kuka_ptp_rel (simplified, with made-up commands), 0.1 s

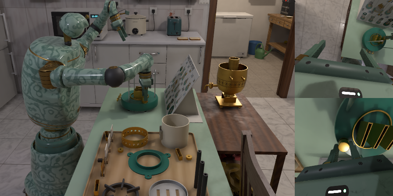R joints 111 17 -93 86 -119 107 21, 558 -45 87, 0 0 -100, -23 97 0, 33. L joints 162 74 -94 121 162 -136 100, 415 342 346, 42 0 -91, -1 -100 0, 110. Torso joints 178. Base. Camera 593 -1443 705, -1 91 -41, 100 2 1

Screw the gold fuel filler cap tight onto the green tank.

R: PTP_REL {A1 -0.73, A2 -0.01, A3 1.08, A4 -0.10, A5 -1.32, A6 1.12, A7 5.18}
R: GRIP(0.9)
